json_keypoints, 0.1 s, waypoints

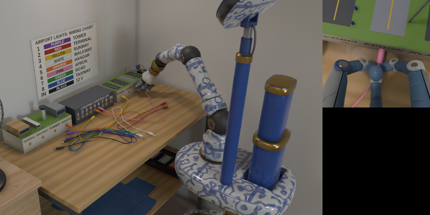R 682 -249 24, 49 10 -86, -27 -93 -26, 10, tips 0 -6 131, 9 11 131, 16 -10 101. Base. Camera -513 1339 960, 49 -74 -46, -82 -57 4
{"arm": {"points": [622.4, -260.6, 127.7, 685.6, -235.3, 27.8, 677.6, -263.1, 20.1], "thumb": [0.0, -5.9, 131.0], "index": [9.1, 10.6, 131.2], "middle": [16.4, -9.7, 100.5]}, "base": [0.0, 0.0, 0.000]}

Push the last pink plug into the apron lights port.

{"arm": {"points": [612.7, -259.6, 137.3, 677.1, -228.6, 38.8, 666.7, -266.0, 28.5], "thumb": [0.0, -23.9, 133.0], "index": [16.1, 9.5, 133.2], "middle": [-11.6, 7.3, 129.5]}}
